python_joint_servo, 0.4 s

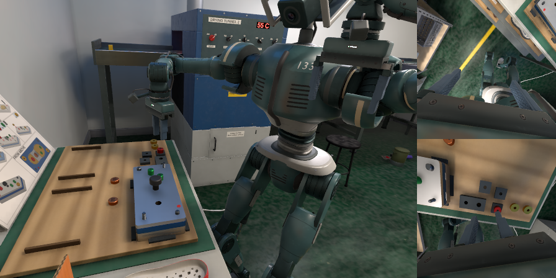R joints 70 78 -72 130 -94 92 -125, 335 -309 116, 0 0 -100, -7 -100 0, 39. L joints 122 56 -69 136 -41 106 -89, 215 193 334, 0 0 -100, 0 -100 0, 110. Torso joints 384. Base. Camera 772 347 444, -66 -63 -40, -71 70 6
right.servo_j([1.230, 1.361, -1.249, 2.263, -1.634, 1.608, -2.184])
right.gripper.move(0.039)
left.servo_j([2.125, 0.982, -1.200, 2.374, -0.723, 1.859, -1.555])
left.gripper.move(0.110)
torso.move(0.384)
base.move(0.000, 0.000, 0.000)

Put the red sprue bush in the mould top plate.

right.servo_j([1.132, 1.495, -1.298, 2.282, -1.700, 1.469, -2.272])
